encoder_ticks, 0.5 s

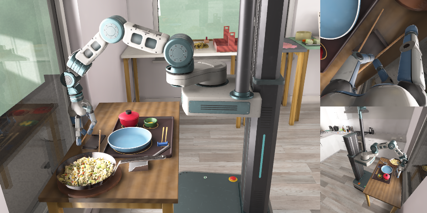R joints -44 42 64 77 1 47 -4, 610 125 57, -12 -1 -99, 99 8 -12, 0, tips 0 -10 157, 109 0 150, 0 10 157, -108 0 151. Torso joints 539. Base. Camera 50 1271 693, 17 -90 -40, -99 -17 -4
1546,2531,2771,2920,2056,2581,2008,0,0,-10,157,109,0,150,0,10,157,-108,0,151,539,0,0,2048

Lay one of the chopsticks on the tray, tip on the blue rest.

1457,2668,2550,3198,2061,2527,1957,0,0,-4,154,109,0,150,0,0,152,-108,0,150,539,0,0,2048
